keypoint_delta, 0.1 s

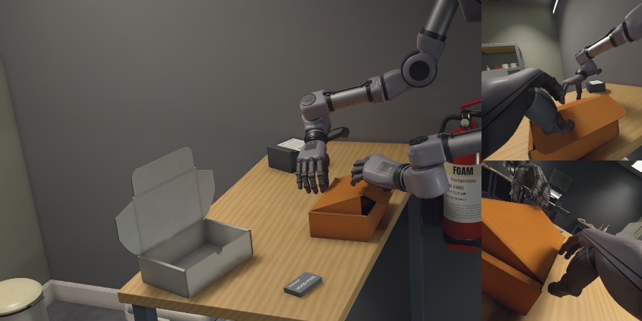R 146 749 1800, 4 92 -40, -32 -37 -87, 61, tips 15 9 125, 24 85 125, 5 85 125, -14 85 122, -36 85 109. L 265 678 1652, -13 67 73, 72 57 -40, 51, tips 16 -14 124, 23 -79 126, 5 -79 125, -14 -79 122, -35 -80 109. Base. Camera 1665, -4 34 94, 99 11 0

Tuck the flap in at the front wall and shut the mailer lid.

R500500500498498497500501504t500500500i500501501m500500500r500500500l500500500 L497512500492495506499496500t498499500i500500500m500500500r500500500l500500500 B500500500
